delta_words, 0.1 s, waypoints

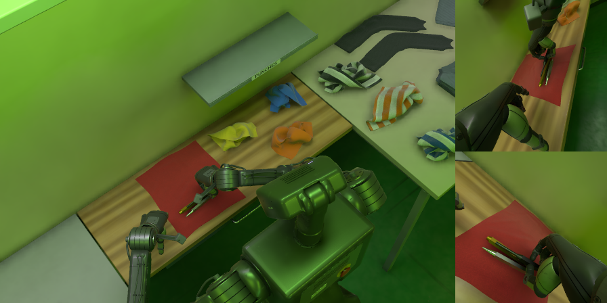R -149 1594 897, 0 100 0, -64 0 77, 2, tips 18 34 106, 19 57 108, 6 45 63, -10 43 56, -22 41 51. L -279 1555 729, 0 100 2, -7 2 -100, 72, tips 15 12 123, 15 -106 123, 6 -43 74, -10 -40 66, -21 -39 60. Base. Camera 2433, -4 83 55, 100 5 0

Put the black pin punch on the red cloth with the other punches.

R left 16 down 2 near 14 cw 1 close 2t500504498i502491494m500499501r500500500l501499501 L left 1 near 2 tipnear 1 cw 2 close 1t501499500i500500500m500500500r500500499l500500500 B501500500
